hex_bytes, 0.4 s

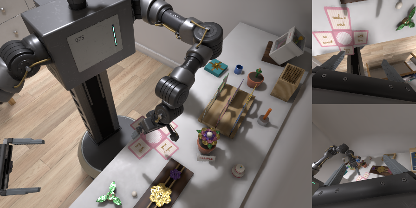R -312 587 244, 99 11 9, 4 37 -93, 110. L -39 825 488, -40 91 15, -80 -26 -54, 110. Camera 1806, 0 80 60, 100 0 0

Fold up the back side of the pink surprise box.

80080080080080080000094463674EA08946793000
